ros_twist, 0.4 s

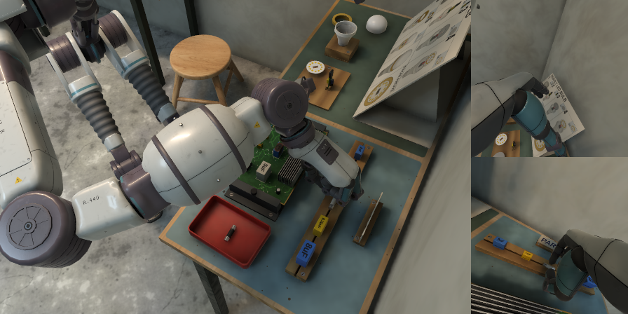R 730 177 44, 2 0 -100, 97 25 2, 4, tips 24 41 133, 27 76 135, 8 54 93. L 560 393 370, 71 28 -65, 37 -93 0, 119, tips 21 13 152, 30 -130 154, 6 -130 154. Base. Camera 973 -188 784, -49 29 -82, 59 80 -6

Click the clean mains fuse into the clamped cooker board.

right_twist: {linear: {x: 0.043, y: -0.004, z: -0.040}, angular: {x: 0.00, y: 0.00, z: 0.02}}
right_gripper: {position: 0.004}
right_thumb: {thumb_x: 0.000, thumb_y: 0.000, thumb_z: 0.000}
right_index: {index_x: 0.000, index_y: 0.000, index_z: 0.000}
right_middle: {middle_x: 0.000, middle_y: 0.000, middle_z: 0.000}
left_twist: {linear: {x: 0.000, y: 0.000, z: 0.000}, angular: {x: 0.00, y: 0.00, z: 0.00}}
left_gripper: {position: 0.119}
left_thumb: {thumb_x: 0.000, thumb_y: 0.000, thumb_z: 0.000}
left_index: {index_x: 0.000, index_y: 0.000, index_z: 0.000}
left_middle: {middle_x: 0.000, middle_y: 0.000, middle_z: 0.000}
cmd_vel: {linear: {x: 0.000, y: 0.000}, angular: {z: 0.000}}
